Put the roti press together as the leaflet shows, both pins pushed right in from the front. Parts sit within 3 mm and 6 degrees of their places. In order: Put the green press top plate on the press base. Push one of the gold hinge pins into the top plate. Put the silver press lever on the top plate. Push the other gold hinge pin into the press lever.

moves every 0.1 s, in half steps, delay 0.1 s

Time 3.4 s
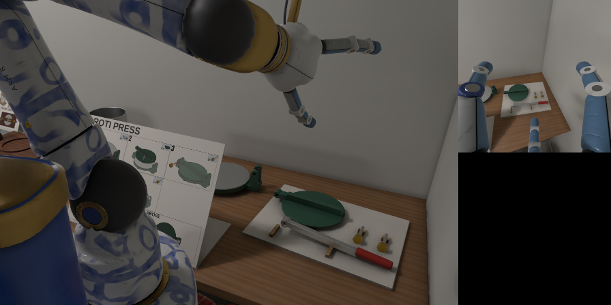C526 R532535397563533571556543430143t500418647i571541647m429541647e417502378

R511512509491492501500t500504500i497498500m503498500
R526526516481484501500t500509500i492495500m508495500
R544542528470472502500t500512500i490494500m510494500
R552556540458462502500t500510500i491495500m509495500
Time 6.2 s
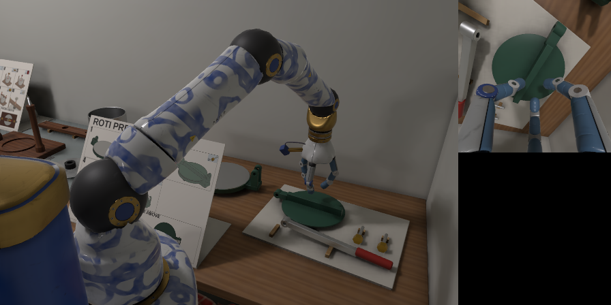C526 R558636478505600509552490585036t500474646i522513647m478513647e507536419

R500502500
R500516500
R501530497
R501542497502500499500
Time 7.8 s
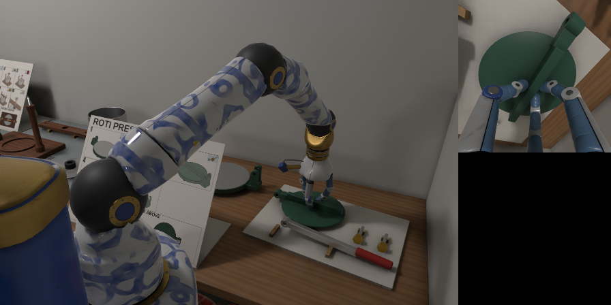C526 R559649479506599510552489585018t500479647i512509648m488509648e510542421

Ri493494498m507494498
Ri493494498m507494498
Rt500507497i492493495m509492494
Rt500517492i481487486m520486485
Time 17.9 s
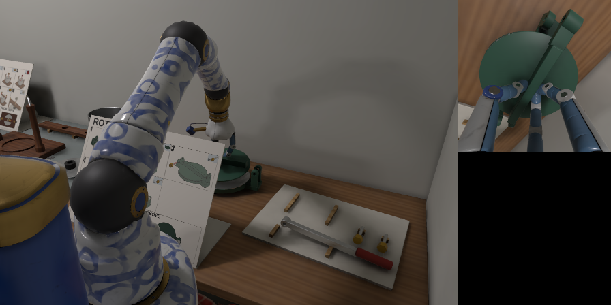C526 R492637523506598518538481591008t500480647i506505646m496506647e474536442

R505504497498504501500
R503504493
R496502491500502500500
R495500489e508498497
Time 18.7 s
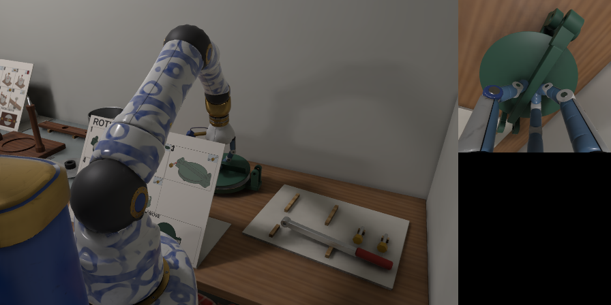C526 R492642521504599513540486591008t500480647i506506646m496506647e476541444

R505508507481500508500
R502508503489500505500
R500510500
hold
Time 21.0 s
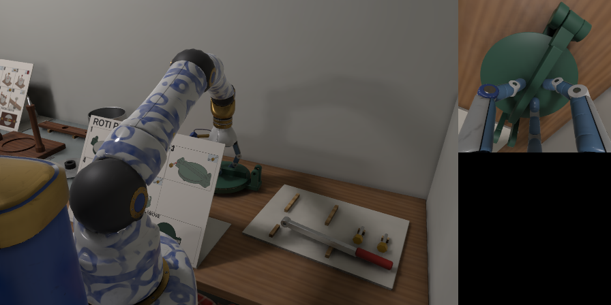C526 R493646522500600503540497591033t500475647i521512646m479512646e478550448

hold
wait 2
R501502502
hold
hold
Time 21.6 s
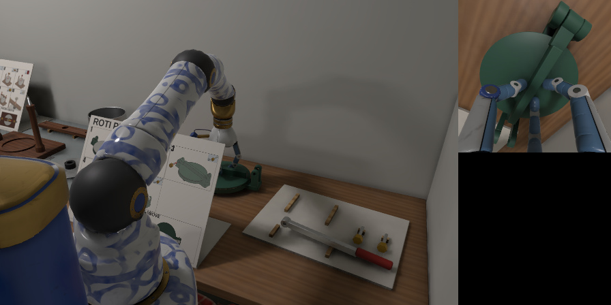C526 R493647522500600503540497591031t500477647i520512646m480512646e478551448

hold
R500492500
R500486500
R500476500
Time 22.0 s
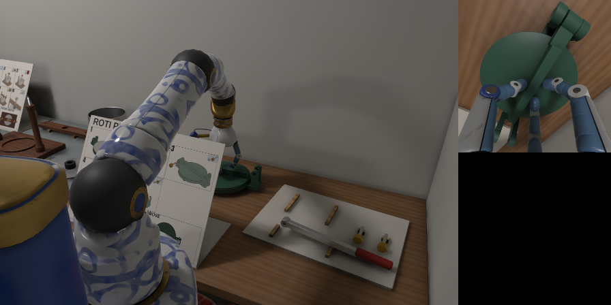C526 R493645522500600503540497591031t500477647i520512646m480512646e478550448

R502468499503502501500
R502470496508506502500
R506474491519512504500
R510470486531522506500
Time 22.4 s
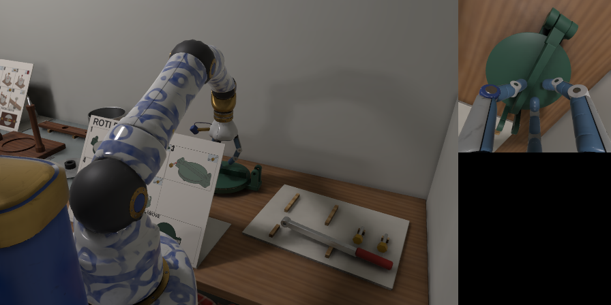C526 R493639522499599511545491589031t500477647i520512646m480512646e479542444

R517462479542530508500
R531464467544536508500
R546470454544540511500
R563480437540544512500
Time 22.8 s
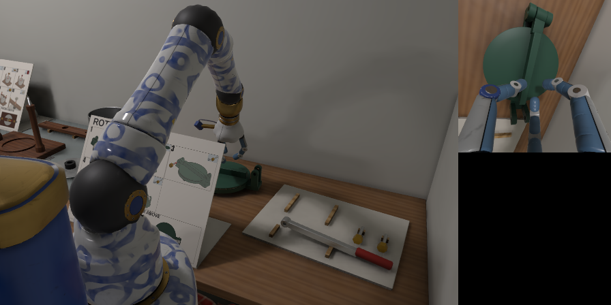C526 R499633517500593538564471571031t500477647i520512646m480512646e482528433

R577490425536546514500
R583496423532546515500
R587496421530546516500
R588496420527546515500
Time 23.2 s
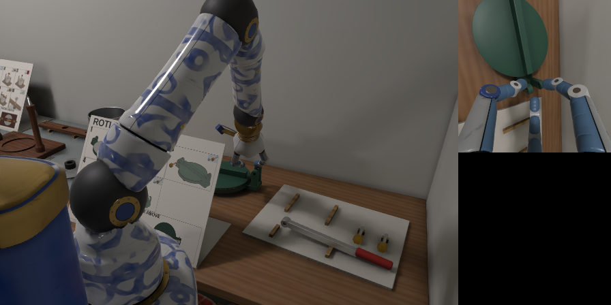C526 R518630500510579561588465531031t500477647i520512646m480512646e501520408

R588498420523548516500
R586500424517548518500
R588502423509548520500
R588502423501548523500
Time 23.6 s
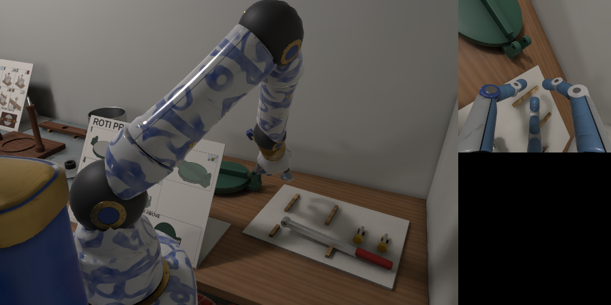C526 R538630482524573564597475493031t500477647i520512646m480512646e512523390

R586504424494550523500
R587508426487550526500
R589510424480550531500
R590506423477550533500
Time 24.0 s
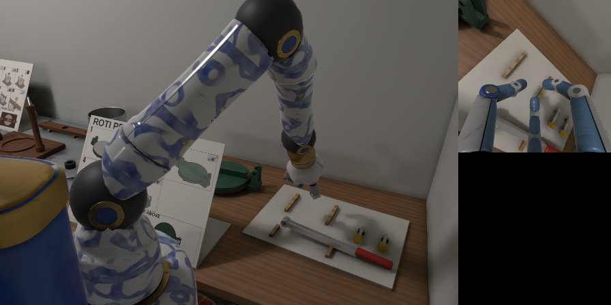C526 R555632467529581551592491462031t500477647i520512646m480512646e509520389

R588504427477550533500e470508584
R581512434475550534500e494534579
R574526442472550534500
R557538456471546532500
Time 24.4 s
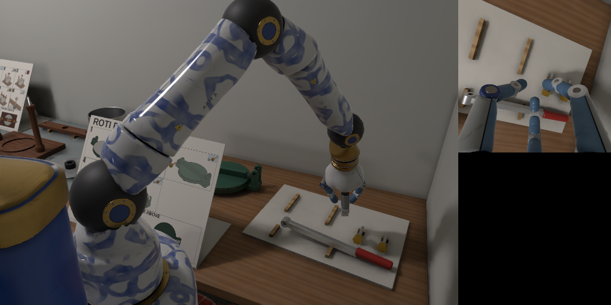C526 R575635449518595524569505428031t500477647i520512646m480512646e506525408

R542546466473540528500
R527540479479530522500
R516528489486520515500
R508514494492510506500
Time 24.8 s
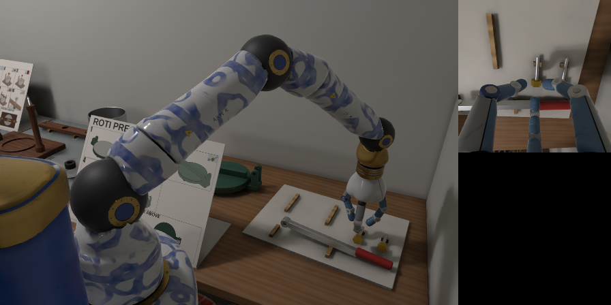C526 R581644444504600507549504413031t500477647i520512646m480512646e513541416

hold
hold
R497512499502500499500
R497524499
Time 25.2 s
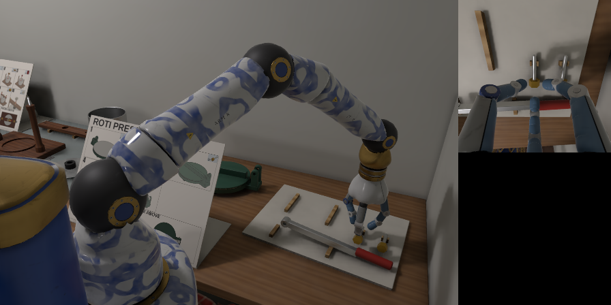C526 R581645444504600506548503412031t500477647i520512646m480512646e513542417

R497532499
R497534499t500503500i499499500m502499500
R498530501t500505500i497498500m504498500
R498524501t500505500m504498500
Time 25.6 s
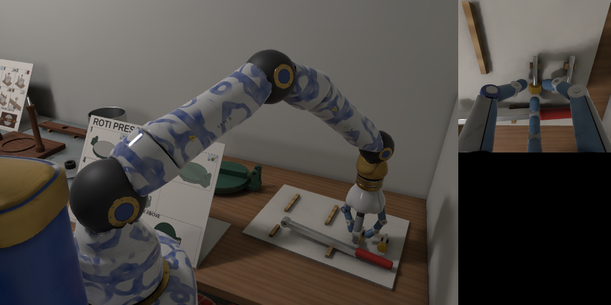C526 R581652443504600506548503412029t500478647i520511646m481511646e514545417

R500512500t500505500i497498500m504498500
Rt500505500i497498500m504497500
Rt500505500i496498500
Rt500500499m499500500
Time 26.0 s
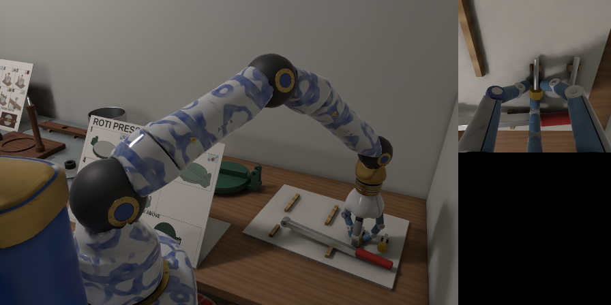C526 R581654443504600506548503412020t500484647i517509646m485509647e515546418

Rt500507496i492496496m508495495
Rt500514493i484491491m517490490
R500498500t500519490i478489486m524486484
R500484500i480490487m523485484
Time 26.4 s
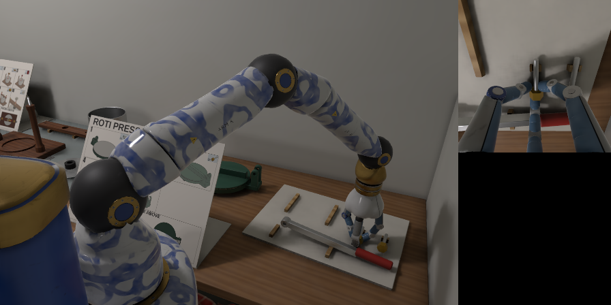C526 R581654443504600506548503412013t500488645i512505644m485509646e515546418

R500468500t500514492i482494489m524484483
R500450500i482495490m524484484
R500438500i482496490m523485484
R500432500
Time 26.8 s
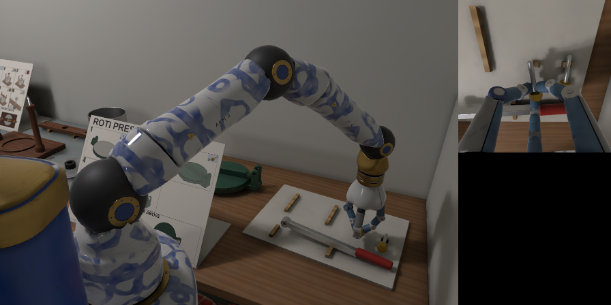C526 R581646443504600506548504412012t500489645i512504644m485509646e513543417

R500436500
R500450500i482497490
R500468500
R500484500
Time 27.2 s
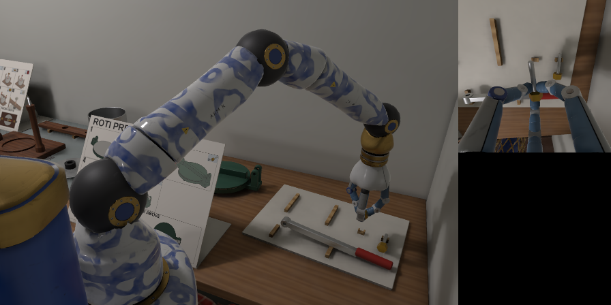C526 R581633443504600506548504413012t500489645i512504644m485509646e510535415

R500494500i481498490m523484484
hold
hold
R484500509
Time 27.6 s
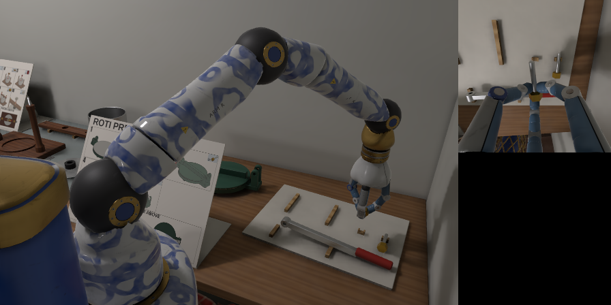C526 R581633444504600506548504412012t500489645i511505644m485509646e509535415

R465500519t499513493i481499491
R441498531498500501500
R423498540
R415498546497498499500
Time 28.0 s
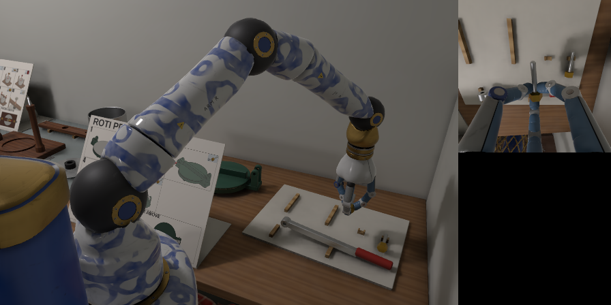C526 R569633450504600506548503412012t500489644i511506644m484509646e502530419

R409498548496498501500
R405498549t499512493i482499491m525484483
R407498549497500502500
R408500549497498502500
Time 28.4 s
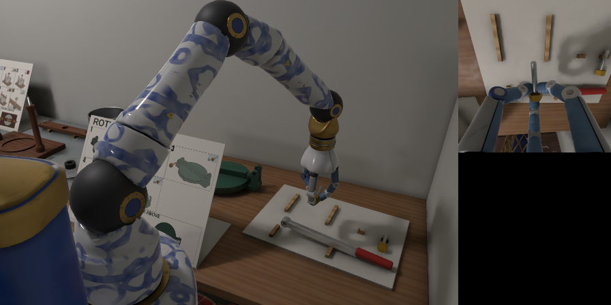C526 R552633459503600504549502413012t500489644i511506644m484509646e493525423

R408500549497498502500t499512493m525484482
R409498548t499512494i483500492
R408498549497500502500t499512494
R409500548496498501500t499512494
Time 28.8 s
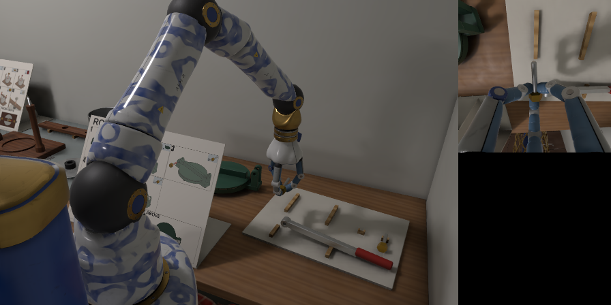C526 R529633471502600502550500413012t500489645i511506644m484509646e478521428

R408500549t498511494e453494513
R407498549498498501500t498511494i483500492
R409498548497498502500t498511493
R409500548t498511494
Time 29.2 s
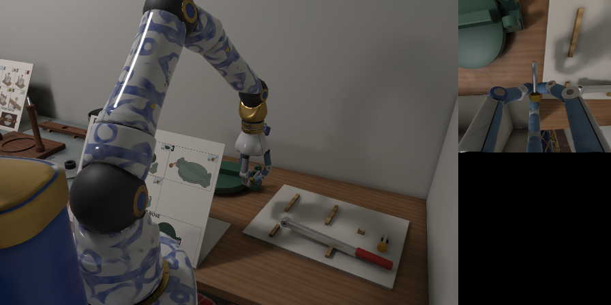C526 R509633481502600499551499414012t500490645i511506644m484509646e467521432

R408500549497500502500t498511494i484501492m526483481
R408500549t498511494i484501493
R408500549498498501500t498511494
R406500550498498501500t498510494
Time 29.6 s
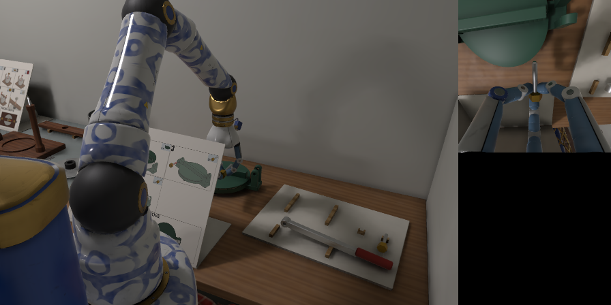C526 R488633492501600497551497414012t500489645i511506644m484509646e457523436

R408500549498498501500t498510494m527484481
R409500548498498501500t498510495
R414502547498500501500t498510494i485502493
R424514545498500501500t498510494
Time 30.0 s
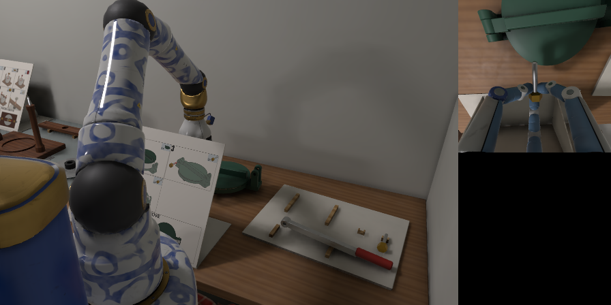C526 R468633503501600496552496415012t500489645i511506644m484509646e447528440

R440532539498498501500t498510494m527484480
R464552532t498510495
R485562525t498510495
R499554516t498510495
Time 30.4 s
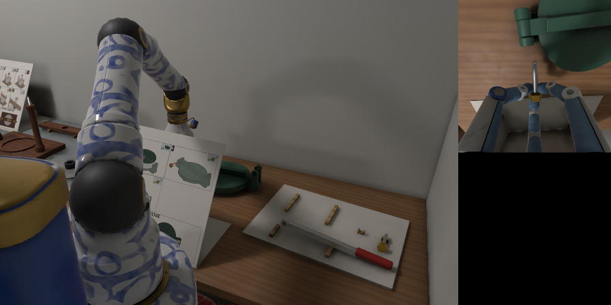C526 R459643510500600494553495415012t500489644i511507644m484509646e444538446

R503540508t498510495
R502522503t498510495
Rt498510495
Rt498510495
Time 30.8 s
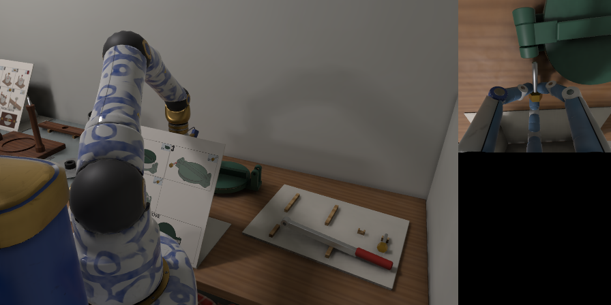C526 R460649511500600495553495415012t500489645i511507644m484509646e444542448

Rt498510495
Rt498510495i485502494
R499496503497492499500t498510495
R501494504496484501500t498510495
R502498506t498510494m528484479
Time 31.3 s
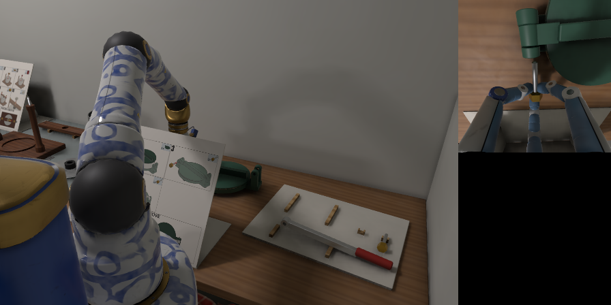C526 R460648512500600493558494419012t500489645i511507644m484509646e444543449

R503500508498496501500t498510494
R503500508t498510494
R504498509t498509495
R506498508t498509495
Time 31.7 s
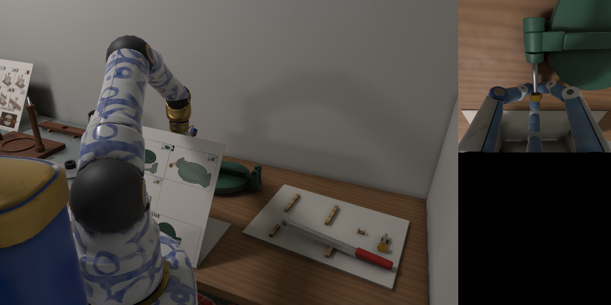C526 R460648513500600492559494420012t500490644i511507644m484509646e445545450

R505500511t498509495
R505500511t498509495m528483479
R504498509t498509495
R504498509t498509495
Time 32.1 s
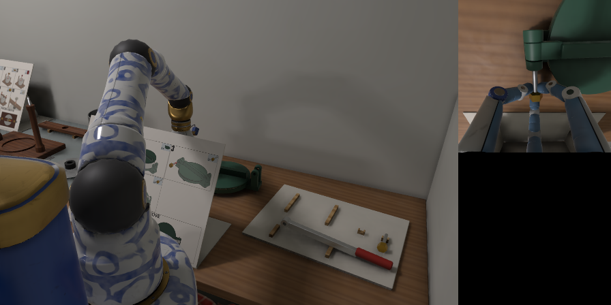C526 R461648516500600492559494420012t500489645i511507644m484509646e446547451

R505500511t498509495
R505500511t498509495
R504498509t498509495
R504498509t498509495
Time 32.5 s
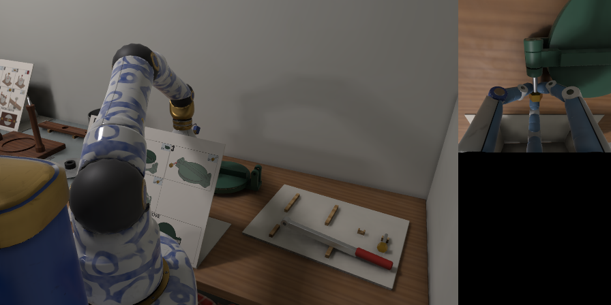C526 R462648518500600492559494420012t500489645i511507644m484509646e447549451

R505500511t498509495
R505500511t498509495
R504500509t498509495
R504500509t498509495
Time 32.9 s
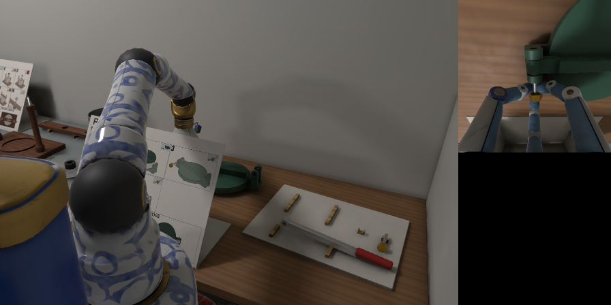C526 R463648520500600492559494420012t500489645i511507644m484509646e448552453

R502498511t498509495
R502500506t498509495
Rt498509495
Rt498509495
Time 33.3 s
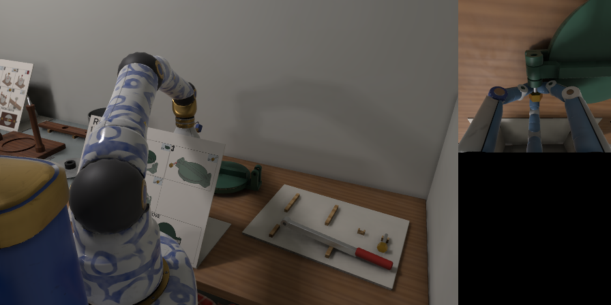C526 R463648522500600492559494420012t500489645i511507644m484509646e449554453

R500498500t498509495
Rt498507496i490498495m522487485
Rt499502499i496500499m508495496
Rt500499500i500501500m499500500
Rt500499500i501501500m499501500
Rt500498500i502502500m499501500
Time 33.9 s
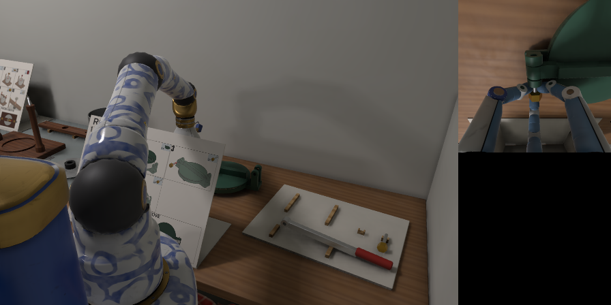C526 R463648522500600492559494420016t500488645i512507645m481510647e449553453

Rt500498500i502502500
Rt500492500i506504500m497502499
Rt500491501i507504501m496503499
Ri505503502
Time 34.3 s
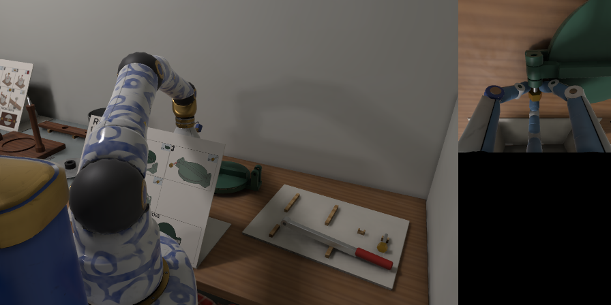C526 R463648522500600492559494420024t500483645i516510645m480511646e449553453

Rt500496501i503501501m500501500
Ri502501501m501499501
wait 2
R499500498
hold
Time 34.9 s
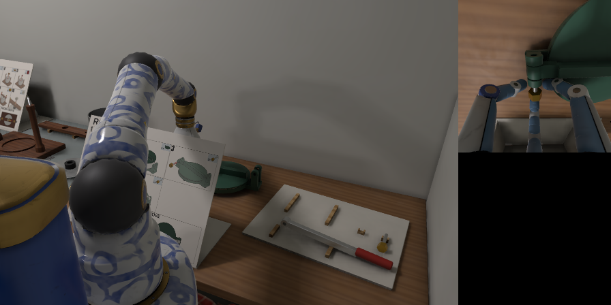C526 R463648521500600492559494420032t500477646i520512646m479512647e449553453

R501500497
R499500496
R494498485504498499500
R488498472509496499500
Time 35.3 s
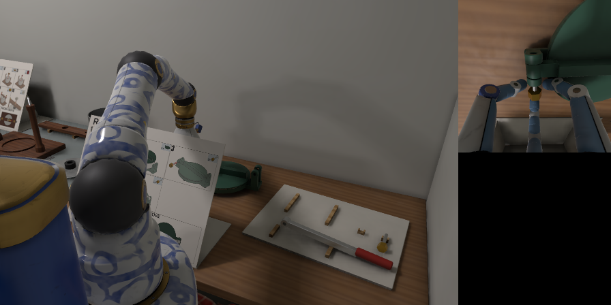C526 R463648521500600493559494420032t500477646i520512646m479512647e449553453

R484498463510496500500t500499500
R481498465510496500500
R479496480507498500500
R478494496
